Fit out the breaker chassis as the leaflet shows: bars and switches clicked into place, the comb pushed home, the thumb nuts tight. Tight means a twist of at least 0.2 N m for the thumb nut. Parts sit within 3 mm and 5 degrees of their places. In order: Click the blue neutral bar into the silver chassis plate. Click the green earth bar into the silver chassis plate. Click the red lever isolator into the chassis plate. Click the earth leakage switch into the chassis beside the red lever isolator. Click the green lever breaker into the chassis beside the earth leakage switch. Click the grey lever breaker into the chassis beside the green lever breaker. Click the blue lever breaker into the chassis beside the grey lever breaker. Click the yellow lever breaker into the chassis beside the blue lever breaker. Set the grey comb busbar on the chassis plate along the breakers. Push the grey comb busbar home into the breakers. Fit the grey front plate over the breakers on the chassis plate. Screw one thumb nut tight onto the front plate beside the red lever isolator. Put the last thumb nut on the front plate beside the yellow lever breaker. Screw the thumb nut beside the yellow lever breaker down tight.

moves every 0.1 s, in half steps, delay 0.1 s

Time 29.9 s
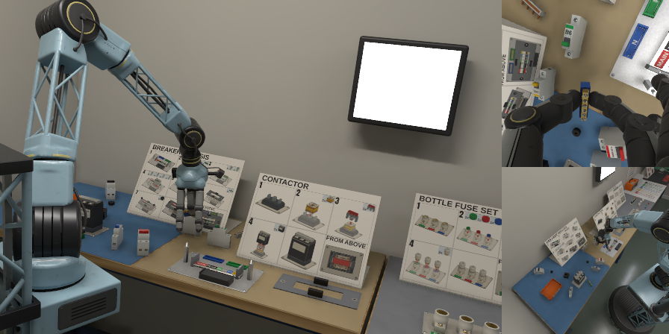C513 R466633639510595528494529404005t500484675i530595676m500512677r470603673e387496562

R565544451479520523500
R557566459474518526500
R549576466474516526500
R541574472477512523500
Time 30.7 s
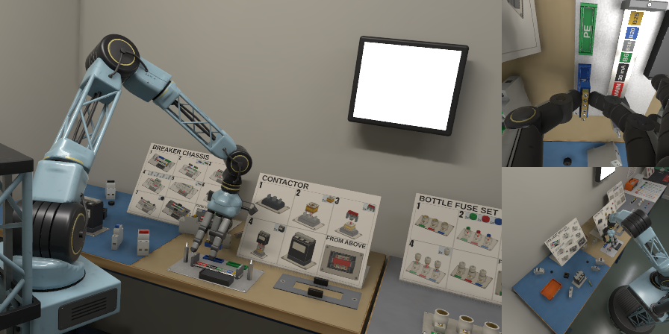C513 R487653621485599501464496407005t500484675i530595676m500512677r470603673e407518592

R501508498
hold
hold
R502512501
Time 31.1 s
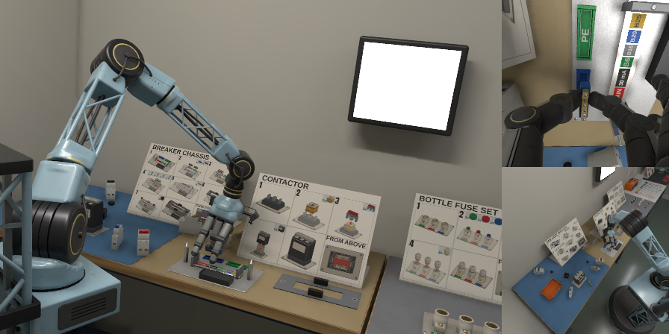C513 R488656621483599501464495407005t500484675i530595676m500512677r470603673e410520593

R502526501501500502500
R501530502
R502522501e507514512
R500514500e501512511
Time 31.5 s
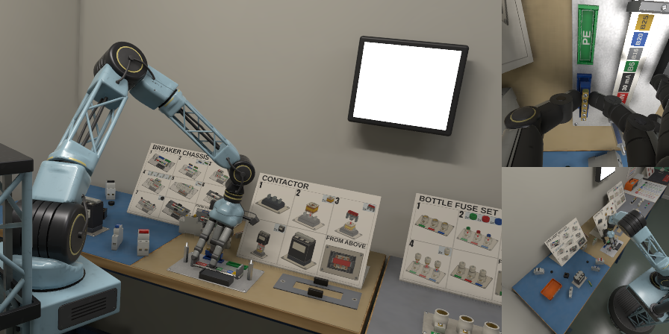C513 R488660621482598501464495407005t500484675i530595676m500512677r470603673e412521595

R500512500
R500510500
R498508499
R498510499
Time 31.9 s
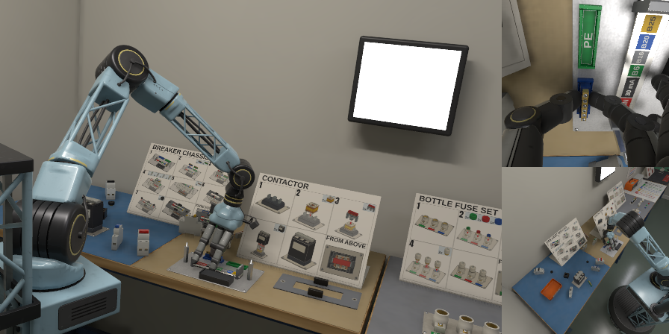C513 R488662621482598501464495407005t500484675i530595676m500512677r470603673e412523596

R500514500
R498516499
R498516499
hold
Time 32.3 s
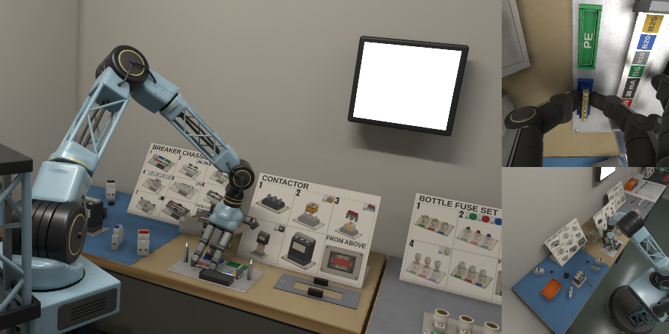C513 R488663621482598502464495407005t500484674i530595676m500513677r470603673e412524597

hold
R500508500t500517492m500473486r500502499
R500500500t500499500m500499500r500501500
R500498500500502500500m500500501
R500496500m500500499
R500494500t500500499m500500499r500499501
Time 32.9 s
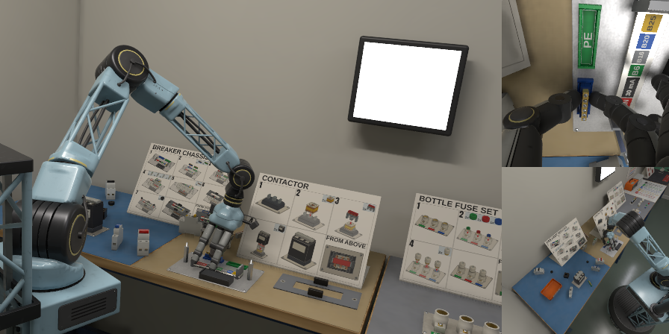C513 R488663621482598501463495407009t500482675i530595676m500515678r470603673e412523596

R500486500t500499499i500502499m500501499r500501499
R498464499t500495500i500505497m500505500r500503498
R492444500502498499500t500490501i500516491m500510500r500512492
R466432501508492492500t500487502i500517491m500513501r500514490
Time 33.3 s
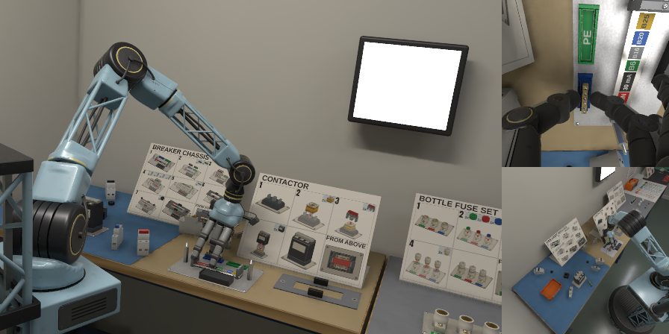C513 R488659621482598502463495407012t500481674i530596675m500516677r470604673e411521595

R439428502514488487500t500486501i500521487m500513500r500515488
R418432503515486483500t500486501i500516489m500513501r500510491e418422411
R418442503515484483500i500511491m500509500r500510492e424428407
R422452506514484485500t500495500r500508493e436438406
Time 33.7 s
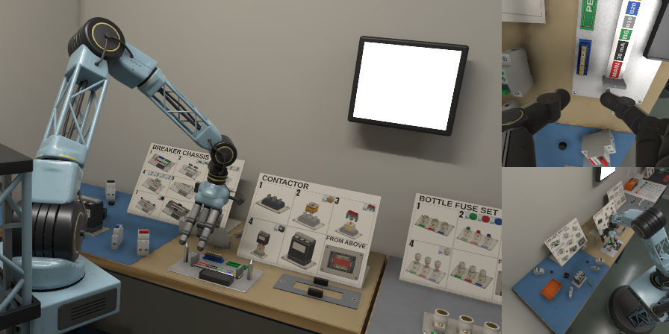C513 R478645622490599509470505405040t500467676i530618662m500531678r470616665e399507580

R426458505514484487500i500502498r500507494
R426462505512486487500
R426466507510484486500i500503497r500505496e472456403
R424470506509482488500i500505496e495456395
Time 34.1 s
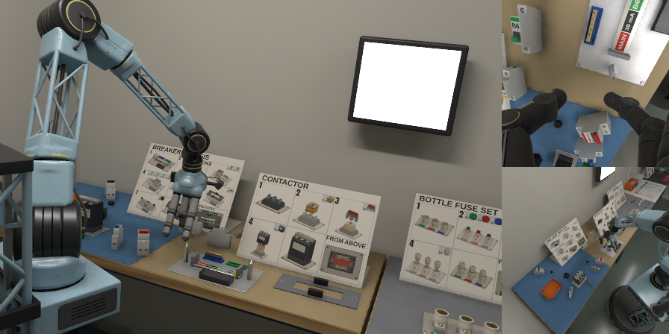C513 R461635623500598519483519403050t500462676i530621660m500536678r470622659e388495560

R422472506509482490500e518456389
R411476507509478490500e532460391
R400480510508474488500e531470403
R394490510507470489500
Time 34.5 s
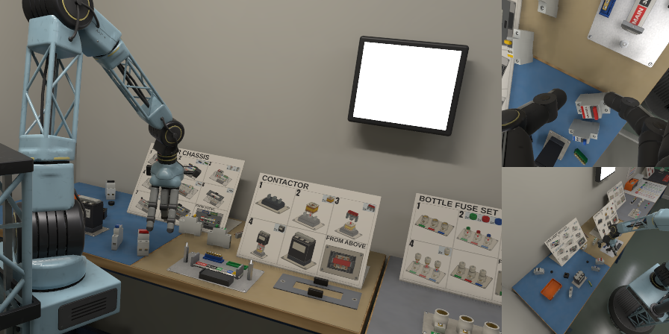C513 R443630625505596526500526403051t500462676i530623659m500536678r470625657e390487538

R393502512504468493500
R393512512501468496500
R393520512499468496500
R393522512495468495500
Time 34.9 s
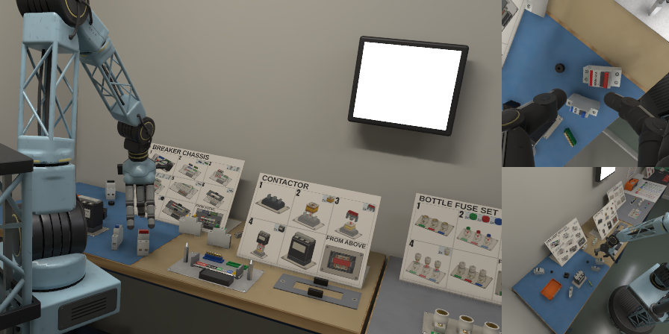C513 R421630628504596529523528407051t500462676i530623658m500536678r470625657e391484528

R393524512494468492500
R392526514490470491500
R393528512489472489500
R394528515485474488500
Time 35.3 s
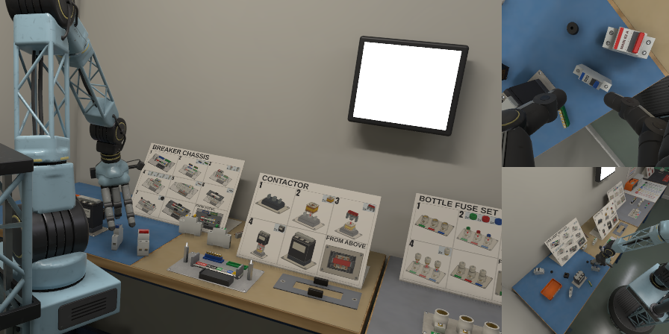C513 R400636630505597525544520413051t500462676i530623658m500536678r470625657e383486532

R394530515483476487500e434524544
R396534515479478486500e447528552
R403536515481478487500e458530555
R415536514484482489500e463530552
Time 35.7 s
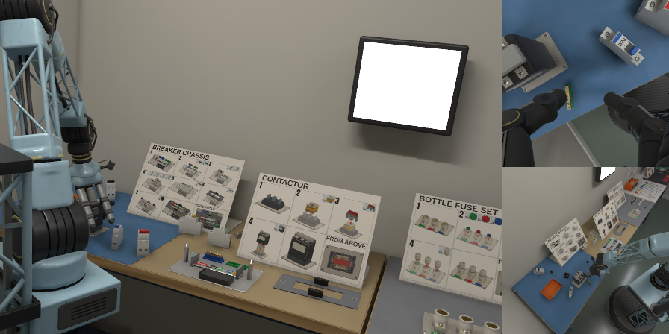C513 R378642633512598513560503420051t500462676i530623658m500536678r470625657e369491541

R435532511488486492500
R461530508493492496500
R479524507496496499500
R493512504
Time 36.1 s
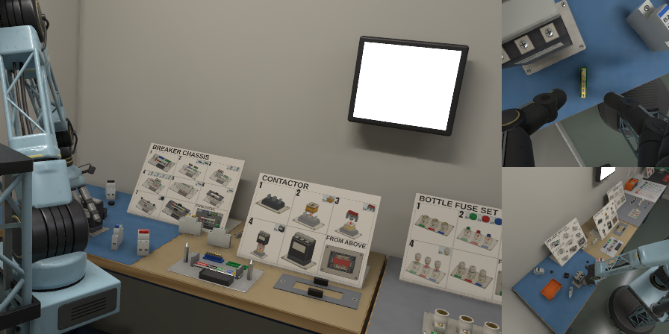C513 R366649635517598507566494426051t500462676i530623658m500536678r470625657e361497550

hold
hold
hold
R503522497499498502500t500502500i500501499m500498500
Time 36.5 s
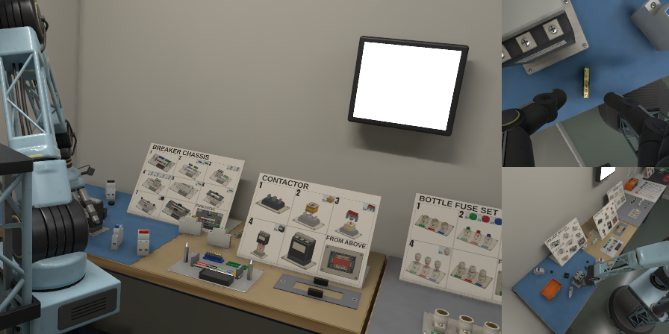C513 R366650636516598506567494426051t500462676i530623658m500536678r470625657e360498551

R506542493t500505500m500495500
R506554493499498502500
R503548497t500505500i500502498m500495500
R502538499502498501500t500505500m500495500
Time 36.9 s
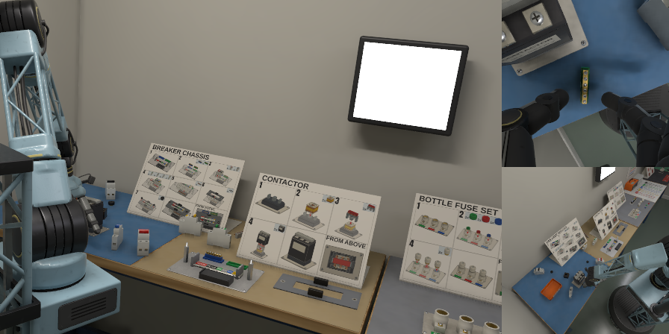C513 R367658635515599506568494427043t500466676i530622659m500532678r470625657e358500555

R501526498t500505500
R501512498t500505500m500496500
R500504500t500505500m500496500
Rt500505500m500496500
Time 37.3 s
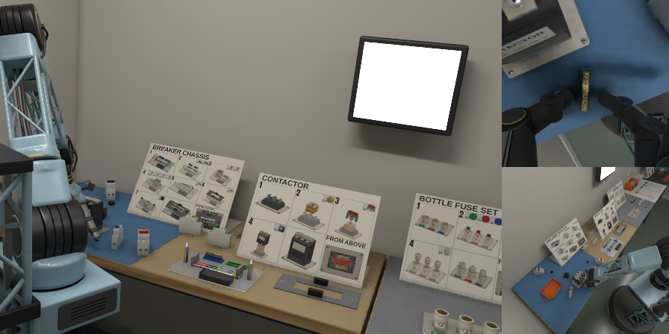C513 R367663634515599507568495427033t500471676i530622659m500527678r470625657e357502559

Rt500505500m500496500
Rt500505500m500496500
Rt500505500m500496500
Rt500504500m500496500
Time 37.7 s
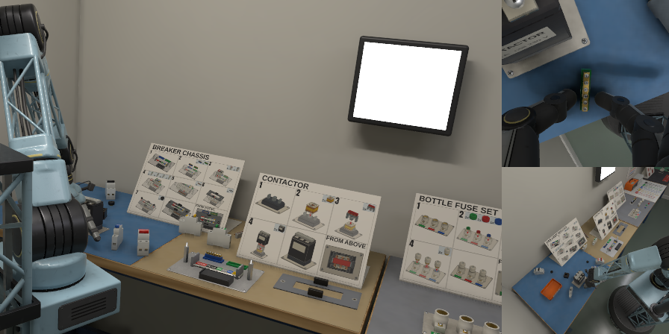C513 R367663634515599507568495427023t500477676i530622659m500523678r470625657e357503559

Rt500504500m500496500
Rt500504500m500496500
Rt500504500m500496500
Rt500504500m500496500
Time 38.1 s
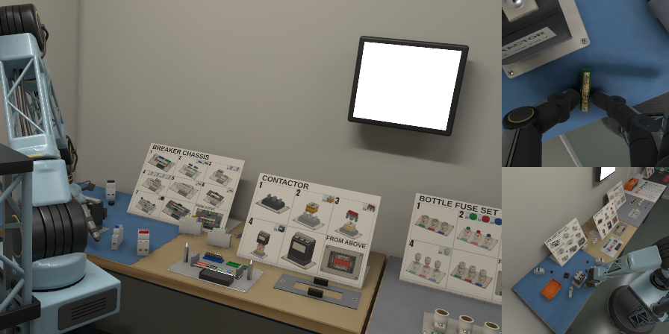C513 R367663634515599507568495427015t500480676i530622659m500519678r470625657e357503559

Rt500504500m500496500
Rt500499500m500499500
Rt500512495i500501499m500481492r500497503
Rt500524487i500497502m500463478r500493506
